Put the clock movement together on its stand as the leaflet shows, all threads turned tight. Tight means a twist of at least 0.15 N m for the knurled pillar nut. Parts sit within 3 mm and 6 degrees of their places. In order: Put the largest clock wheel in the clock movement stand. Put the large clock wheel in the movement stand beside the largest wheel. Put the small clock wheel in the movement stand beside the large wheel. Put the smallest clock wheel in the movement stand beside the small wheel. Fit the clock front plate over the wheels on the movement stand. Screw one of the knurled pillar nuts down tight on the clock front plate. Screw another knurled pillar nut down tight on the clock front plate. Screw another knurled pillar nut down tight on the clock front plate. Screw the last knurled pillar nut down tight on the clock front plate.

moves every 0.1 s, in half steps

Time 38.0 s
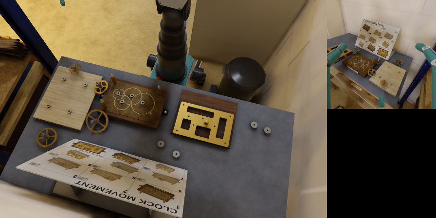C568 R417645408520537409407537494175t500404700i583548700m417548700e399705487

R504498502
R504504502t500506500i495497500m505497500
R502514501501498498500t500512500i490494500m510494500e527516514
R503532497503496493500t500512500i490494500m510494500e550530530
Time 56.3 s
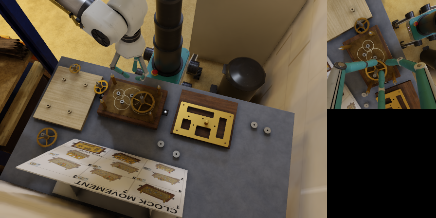C568 R472686359494600499594506532023t500482699i516509699m484509699e402584398

B490497498
B485509498
B473516498
B466518497
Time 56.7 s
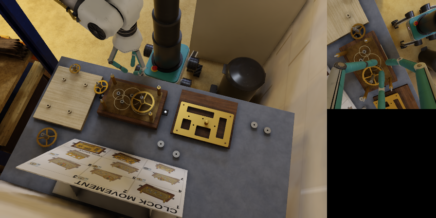C568 R474687364495600500595505532023t500482699i516509699m484509699e407584403

B470514497
B483506498
hold
hold
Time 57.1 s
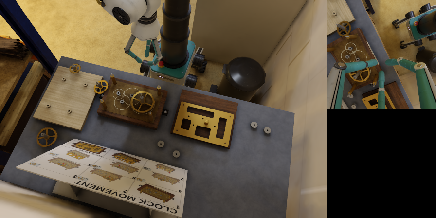C568 R484686371493600499595507531023t500482699i516509699m484509699e412584411

hold
hold
hold
hold
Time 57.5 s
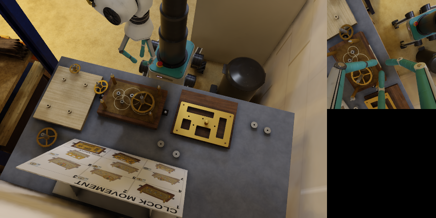C568 R480686372494600499595506531023t500482699i516509699m484509699e410584412

hold
hold
hold
hold
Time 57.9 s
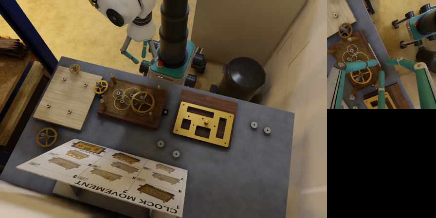C568 R481686371494600499595506531023t500482699i516509699m484509699e412584411

hold
R488498493498500499500t500494500i505503500m495503500
R473498482494498499500t500493500i506504500m494503500
R446500468478494500500
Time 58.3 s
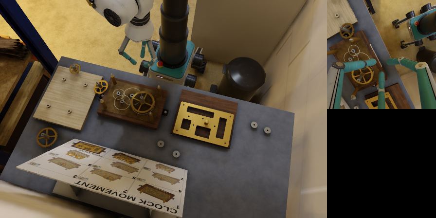C568 R479686370494600498595506531032t500477699i519511699m480511699e410584412

R428500461461490499500
R421502460448486500500
R422502463438484502500
R428504465433480509500
